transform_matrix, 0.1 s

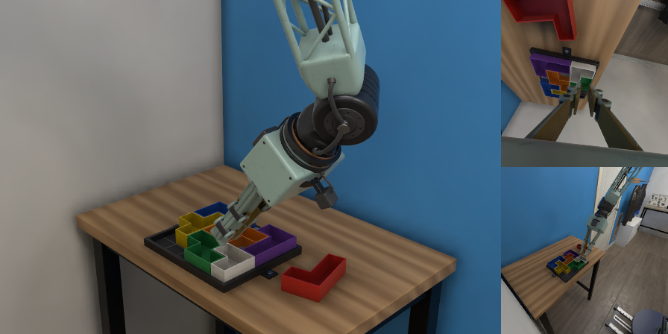R 773 214 104, -5 64 -77, -100 -8 0, 19. Camera 127 -513 607, 64 67 -37, 72 -69 0
matrix: 0.061 -0.997 -0.052 0.773 -0.766 -0.080 0.638 0.214 -0.640 0.001 -0.769 0.104; gripper: 0.019

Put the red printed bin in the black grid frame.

matrix: 0.114 -0.989 -0.097 0.791 -0.766 -0.149 0.626 0.172 -0.633 0.003 -0.774 0.105
